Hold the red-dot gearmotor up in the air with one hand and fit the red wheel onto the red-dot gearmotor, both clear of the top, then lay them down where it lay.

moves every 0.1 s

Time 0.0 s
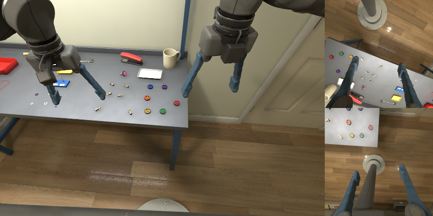C552 R534581323500600500599500514124e614530304 L437596330500600500401500486124e365543288

L500500500500500500460
L506503503500499500460
L517507509500498500460
L531514517500496500500
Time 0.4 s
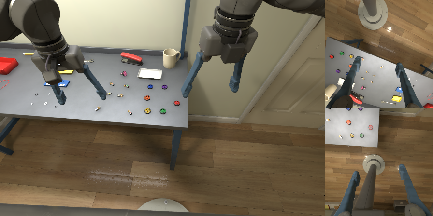C552 R534581323500600500599500514124e614530304 L440598331500600500401500485098e367543290

L544520524500495500460
L553524529500494500477
L558526531500493500500
L559527531501493500500
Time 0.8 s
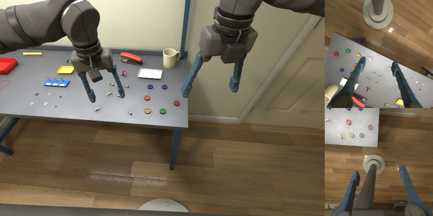C552 R534581323500600500599500514124e614530304 L456605340499600499403499478075e379546305

L559528532501493499500
L559529531501493499500
L559529532501493499500
L559529532501493499500
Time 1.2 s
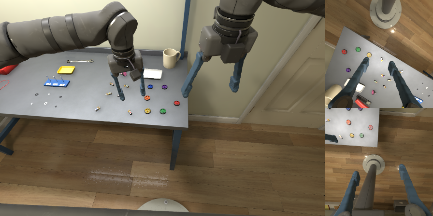C552 R534581323500600500599500514124e614530304 L476614350499600499405499470063e397550318

L559529532501493499500e558522526
L558530532501493499500
L558532531501493500500
L557533531502492500500
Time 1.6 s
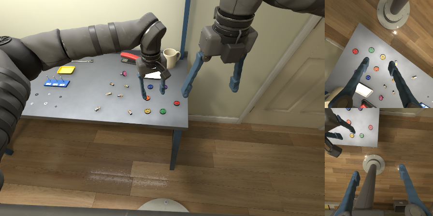C552 R534581323500600500599500514124e614530304 L492623359500600499407499464063e416557326

L557534531502492500500
L555536530502491499500
L553539529501490499500
L545539525501490499500
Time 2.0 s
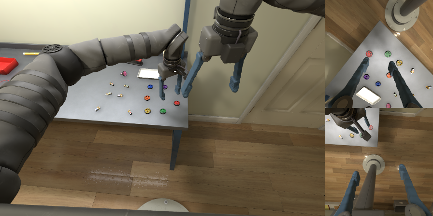C552 R534581323500600500599500514124e614530304 L512636370499600499412499453063e438563329

L535536519501491499500
L522528512e531521495
L512520508502497500500
L505512504
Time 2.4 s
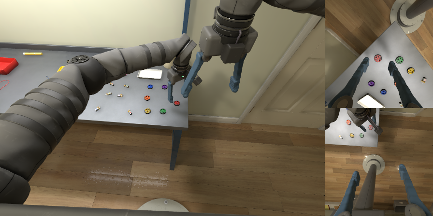C552 R534581323500600500599500514124e614530304 L520645374500600499415499448063e452570327

hold
hold
hold
hold
L500508501500500499482
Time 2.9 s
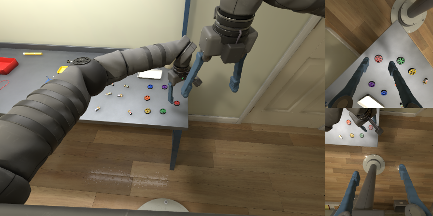C552 R534581323500600500599500514124e614530304 L520646374500600500415500447063e452571327

L500516501
L500523501
L501524500
L501521500
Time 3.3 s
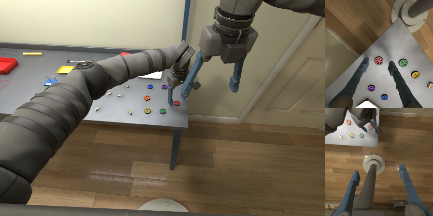C552 R534581323500600500599500514124e614530304 L520652374500600500415500447063e453574326

L500517500
L500512500
L500507500
L500503500
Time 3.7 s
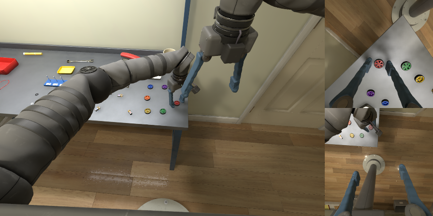C552 R534581323500600500599500514124e614530304 L520656374500600500415500447045e454577325

L500503500
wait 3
L500502500500500500490
L500502500500500500490
L500502500500500500490
hold
hold
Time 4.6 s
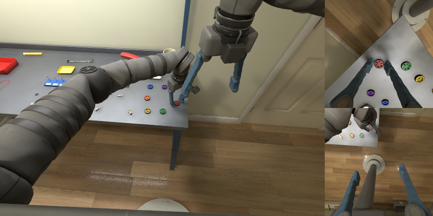C552 R534581323500600500599500514124e614530304 L520657375500600500415500447035e454577325

L500502500500500500464
hold
hold
L500501500
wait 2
R493505503500499500460 L498493500499498500500
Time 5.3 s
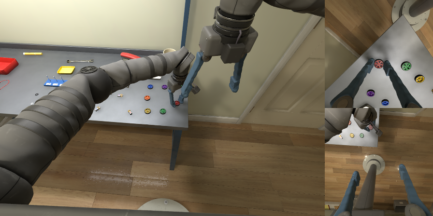C552 R534581323500600500599500514124e614530304 L520657374500600500415500447031e454577325

R486511507500498500460 L495486499497496499500
R476519512500496500460 L491480499493491499500
R468524515500495500460 L487479498489487498500
R464527518500494500460 L483480497486484498500
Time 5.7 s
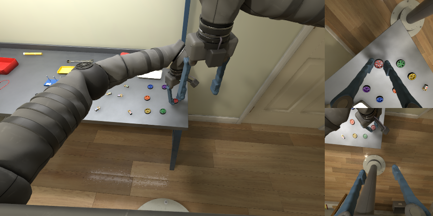C552 R526587327500600500598500518084e608532308 L517651374502600492421496439031e453574326

R462528518500494500460 L479480497485482497500
R461529518501494500460 L475481496485481497500
R461529518501495501467 L471482496485481497500
R461530518501495501500 L468483496485481497500
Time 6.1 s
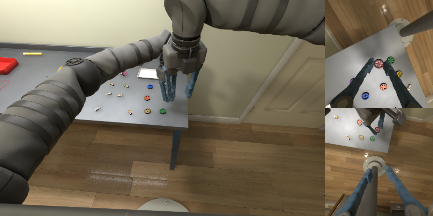C552 R514597333500600500597500524042e596536315 L509645373508597477435488425031e448572327

R462530518501495501500e464519516 L465484496484481497500
R462530518501494500500e463520515 L462484496484482497500
R462530518501494500500 L459484496484482497500
R462530518500494501500 L457484496485482498500
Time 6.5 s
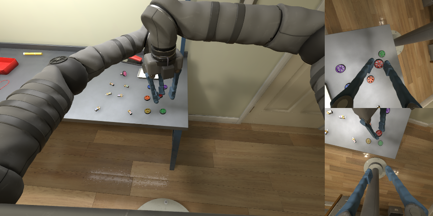C552 R501606339501600500595500530042e584542321 L497640372518591463451476416031e439571328

R462531518500494501500 L455485495485481498500
R462531518501494501500 L453486495484481497500
R462531518501494500500 L450486496484481497500e465503494
R463531518501494500500 L449486496484482497500
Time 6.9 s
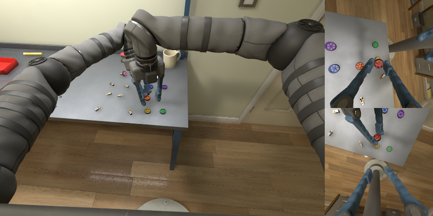C552 R489617345501600499593500537042e571548323 L481635371530583453469462413031e427571327

R463532518501494500500 L448487496485482497500
R464533517501494501500 L447487495485482498500
R464533517501494501500 L446488495485481498500
R465534517501493501500 L446488496484481497500
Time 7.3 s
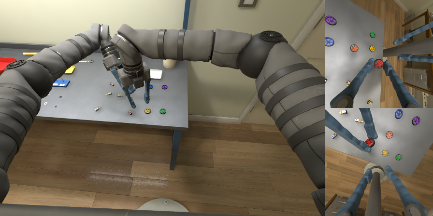C552 R477627351500600499590500543042e557553324 L464630369542574448486448416031e416571324

R466535516501492501500 L446488496484481497500
R468538515501491500500 L445488496484482497500
R471538514501491500500 L447488496485482497500
R477535511501492500500 L454490497488485498500
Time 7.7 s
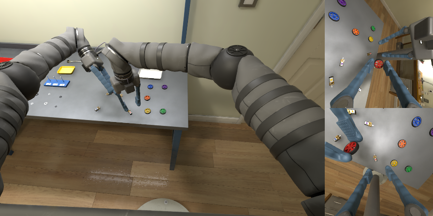C552 R467640356501600499586500552042e543560322 L446627368556563446501434425031e408570322

R484529508501494501500e474507493 L464492498490488498500
R491520505e484500496 L477494499493492499500
R495512503 L486497499496495500500
R498506502 L493498499498498500500
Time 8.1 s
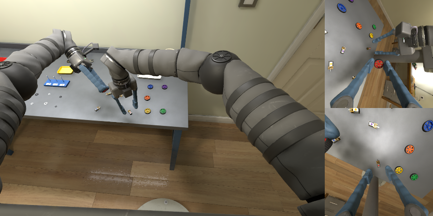C552 R464646357500600500583500555042e536562320 L438625368562558447507429430031e407570321

hold
hold
R500501500
hold
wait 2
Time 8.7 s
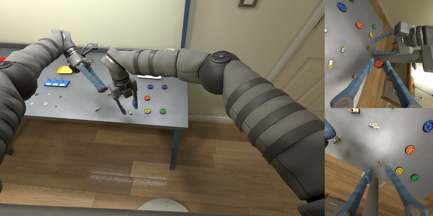C552 R463647358500600500583500555042e536562320 L438625368562558447507428431031e407570321

R500507500500500500480
R500515500
R500521500e495509497
R500523500e494509497
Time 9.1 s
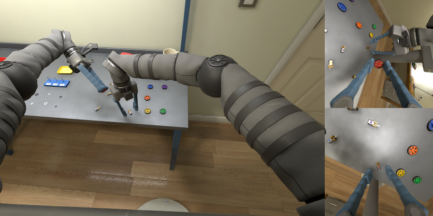C552 R464651358500600500583500555040e535564319 L438625368562558447507428431031e407570321

R500520501e494507497
R500517501
R500511501
R500507500
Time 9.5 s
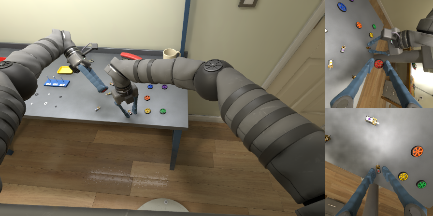C552 R463656358500600500583500555022e533567319 L438625368562558447507428431031e407570321

hold
R500502500
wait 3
R501501499
R501500499500500500490
R501500499500500500490
R501500499500500500490
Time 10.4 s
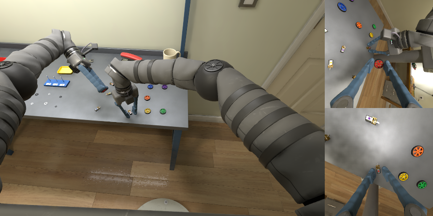C552 R464657358500600500583500555014e533567319 L438625368562558447507428431031e407570321

R500500500500500500486
hold
hold
R500500500
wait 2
